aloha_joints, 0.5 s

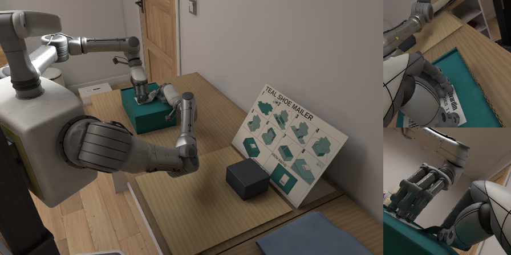R joints 47 6 -28 67 118 -38 -82, 702 204 123, 22 86 -47, 11 45 88, 0, tips 17 41 135, 18 54 135, 7 47 71, -11 45 63. L joints 72 58 -70 78 128 -82 -84, 635 270 112, -6 -1 -100, 41 91 -3, 35, tips 14 -25 134, 25 -77 136, 6 -77 135, -11 -77 132. Torso joints 699. Base. Camera -234 -761 857, 64 51 -57, 62 -78 0
[1.251, 1.012, -1.223, 1.364, 2.237, -1.428, -1.467, 0.34, 0.014, -0.025, 0.134, 0.025, -0.077, 0.136, 0.006, -0.077, 0.135, -0.011, -0.077, 0.132, 0.820, 0.101, -0.492, 1.161, 2.058, -0.661, -1.430, 0.00, 0.017, 0.041, 0.135, 0.018, 0.054, 0.135, 0.007, 0.047, 0.071, -0.011, 0.045, 0.063, 0.699, 0.000, 0.000, 0.000]

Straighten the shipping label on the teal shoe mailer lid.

[1.272, 0.931, -1.222, 1.232, 2.242, -1.468, -1.505, 0.34, 0.014, -0.024, 0.134, 0.024, -0.076, 0.136, 0.006, -0.076, 0.135, -0.011, -0.077, 0.131, 0.817, 0.099, -0.494, 1.164, 2.056, -0.659, -1.433, 0.00, 0.018, 0.049, 0.133, 0.019, 0.052, 0.135, 0.007, 0.047, 0.072, -0.011, 0.045, 0.064, 0.701, 0.000, 0.000, 0.000]
